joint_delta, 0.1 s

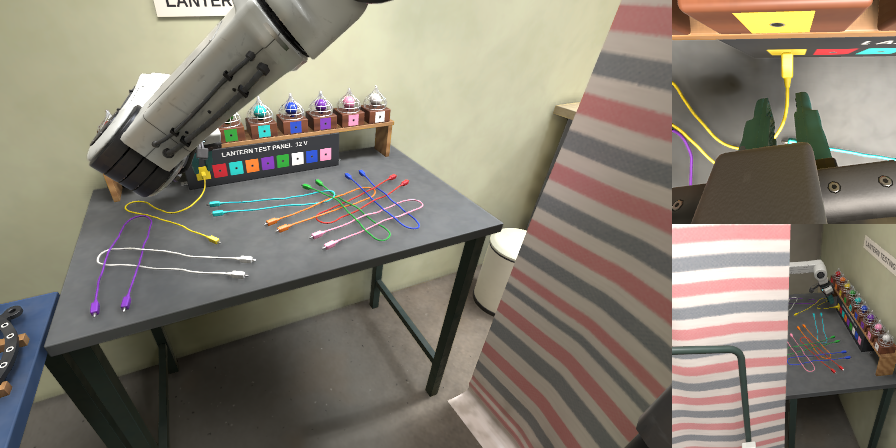R joints -68 50 78 83 -41 -72 -20, 884 180 914, 40 7 -91, 17 -99 0, 22. Torso joints 553. Base. Camera -33 187 1309, 76 -33 -56, -39 -92 1

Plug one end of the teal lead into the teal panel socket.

R492476493557577423330500 B500500500
